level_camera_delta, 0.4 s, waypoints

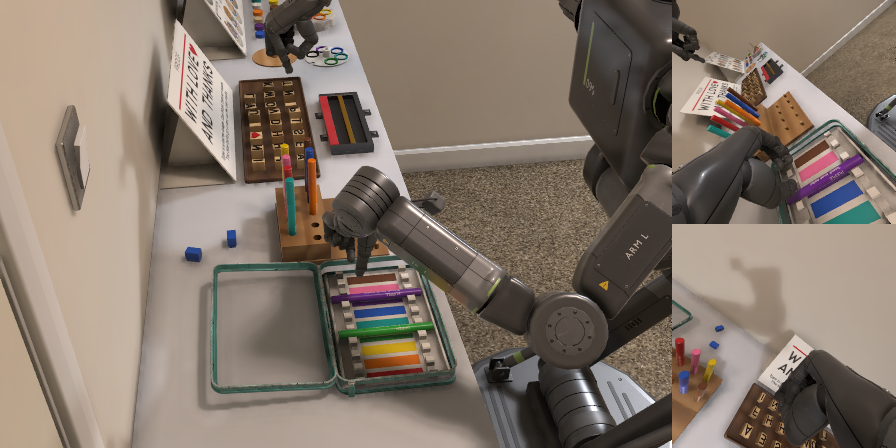R -91 599 1264, 0 100 0, -99 0 -13, 0, tips 21 44 80, 18 47 124, 6 44 75, -10 40 67, -22 39 60. L 29 775 918, -3 100 -1, 15 0 -99, 20, tips 14 -29 125, 24 -64 126, 6 -64 125, -10 -41 63, -22 -39 58. Base. Camera 851, -1 61 80, 100 1 0

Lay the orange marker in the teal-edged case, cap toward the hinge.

R500500500500500502500t501501500i500501500m500500500r500500501l500500501 L493470559492501555501t500499500i500500500m500500500r500500503l501500501 B500500500
